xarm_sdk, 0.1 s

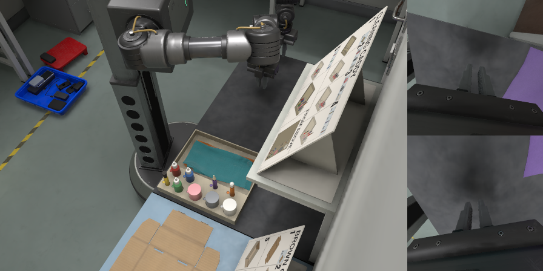R 433 -13 75, 0 0 -100, 96 -28 0, 14. L 490 180 75, 0 0 -100, 96 -29 0, 14. Base. Camera 526 -1145 1253, -18 58 -80, 98 20 -8
right.set_servo_cartesian([433.1, -12.8, 75.1, -180.0, -0.1, 73.5])
right.set_gripper_position(111)
left.set_servo_cartesian([489.7, 180.1, 75.3, 179.9, 0.0, 73.4])
left.set_gripper_position(107)
base.move(0.0, 0.0, 0.0)

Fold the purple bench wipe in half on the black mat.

right.set_servo_cartesian([468.3, -14.6, 67.0, -180.0, -0.1, 73.5])
left.set_servo_cartesian([525.9, 178.4, 67.2, 179.9, 0.0, 73.4])
